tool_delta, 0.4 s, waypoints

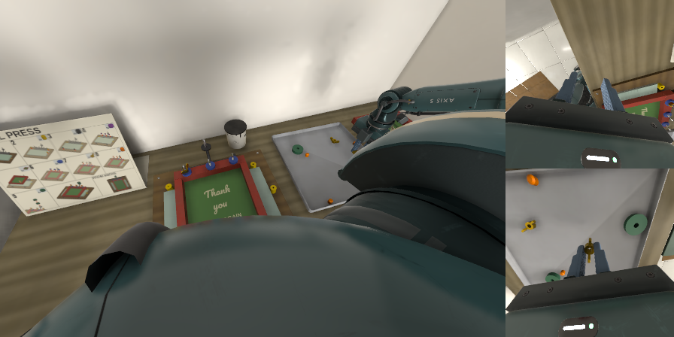R 392 465 431, 1 100 1, 44 1 -90, 17. L -449 328 -6, 0 100 -1, 24 1 97, 45. Base. Head -31 53. Camera 1364, 0 80 60, 100 0 0

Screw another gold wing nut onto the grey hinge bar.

R392456476500499445483 L500500500 B500500500
